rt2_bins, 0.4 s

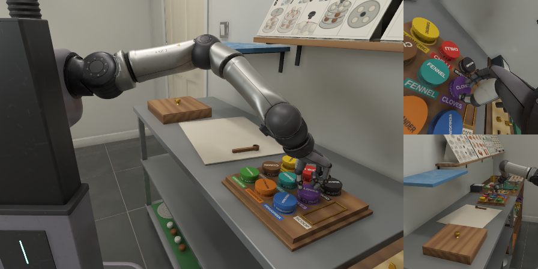R -89 -682 67, 0 1 -100, 20 -98 -1, 24, tips 13 21 105, 20 57 106, 5 58 106, -8 34 56. Base. Camera -619 -427 416, 92 1 -38, 1 -100 0

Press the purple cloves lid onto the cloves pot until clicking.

0 128 128 113 128 128 128 178 128 128 128 128 128 128 128 128 128 128 128 128 128 128 128
